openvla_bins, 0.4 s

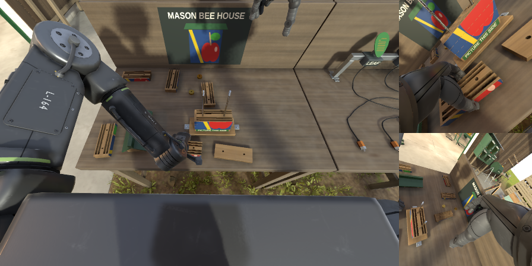R 152 -241 316, 0 47 88, -64 -68 36, 74, tips 13 -4 105, 17 83 105, 3 82 105, -11 82 102, -23 80 90. L -54 59 596, 0 47 88, -13 87 -47, 55, tips 13 -4 105, 18 -72 106, 4 -71 106, -11 -71 102, -23 -72 92. Base. Camera 565, 0 -47 -88

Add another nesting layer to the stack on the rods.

128 128 128 128 128 128 235 128 128 128 128 128 128 128 128 128 128 128 128 128 128 128 128 127 125 128 128 128 119 129 105 124 127 141 126 128 134 126 128 130 127 128 129 128 128 128 128
